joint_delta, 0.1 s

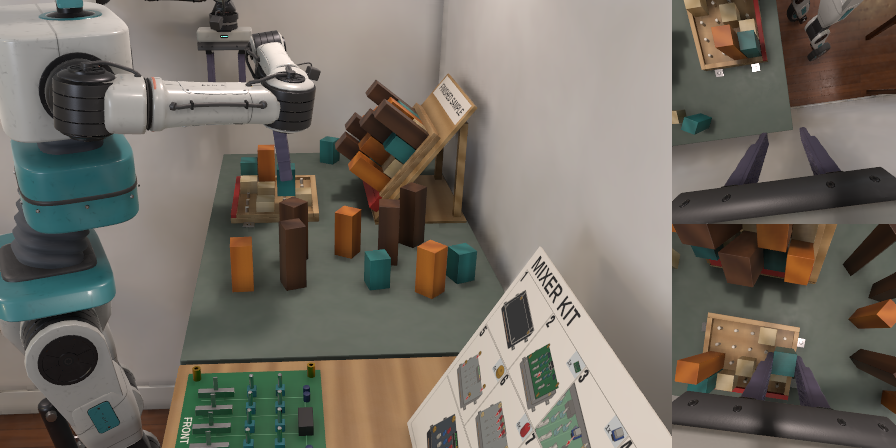R joints 84 5 -83 85 -104 96 99, 461 34 105, 11 -4 -99, -35 -94 0, 37. L joints 122 66 -122 91 -78 87 -89, 463 427 167, 0 0 -100, -93 36 0, 58. Torso joints 394. Camera -79 -1379 675, 38 82 -42, 91 -42 1

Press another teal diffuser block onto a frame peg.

R500490501493502503512463 L500500500501500500500500
